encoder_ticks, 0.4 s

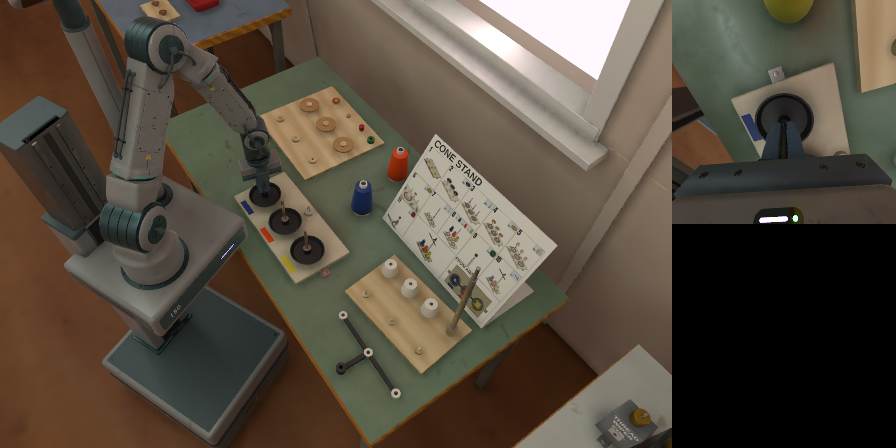R joints -103 34 -23 130 36 22 88, 104 375 68, -1 0 -100, 62 78 0, 8. Torso joints 497. Base. Camera 787 -326 1236, -30 49 -82, 85 52 0
878,2430,1789,3529,2458,2299,3050,8,497,0,0,2048

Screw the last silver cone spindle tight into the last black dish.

841,2445,1739,3531,2536,2318,3226,0,496,0,0,2048
